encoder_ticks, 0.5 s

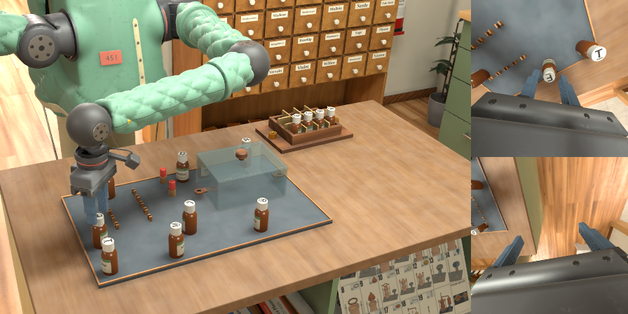R joints 0 111 11 107 113 -93 19, 598 -620 283, 0 0 -100, 0 -100 0, 110. L joints 95 -7 -90 70 93 -91 -63, 752 -351 98, 1 0 -100, 63 -78 1, 40. Torso joints 529. Base. Camera 1794 -727 861, -71 50 -50, 56 83 4
2046,3309,2168,3264,3328,988,2269,110,3125,1964,1026,2849,3112,1017,1327,40,529,0,0,2048

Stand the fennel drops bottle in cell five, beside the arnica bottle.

2047,3309,2168,3264,3328,988,2269,110,3120,1964,1020,2851,3109,1024,1327,40,529,0,0,2048
